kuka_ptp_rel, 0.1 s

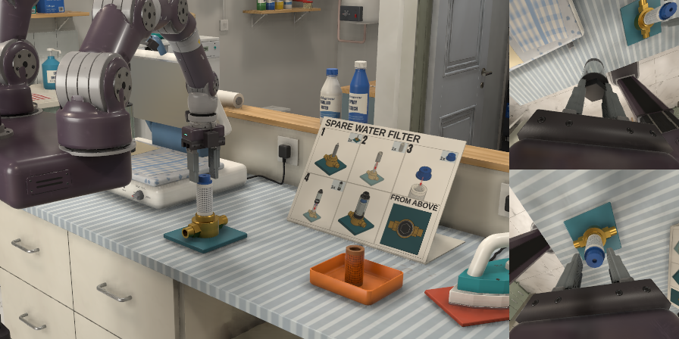R joints -32 48 30 61 0 42 126, 475 69 167, 0 0 -100, 100 -8 0, 46. L joints 19 12 18 108 0 42 133, 394 305 334, 0 -1 -100, -46 -89 0, 32. Torso joints 919. Base. Camera -488 -1241 641, 63 73 -27, 76 -65 0

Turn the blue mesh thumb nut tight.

R: PTP_REL {A1 0.22, A2 -2.24, A3 -0.06, A4 1.37, A5 0.00, A6 0.93, A7 -0.21}
L: PTP_REL {A1 -0.49, A2 -0.11, A3 0.08, A4 0.18, A5 -0.01, A6 -0.16, A7 0.49}
L: GRIP(0.0)
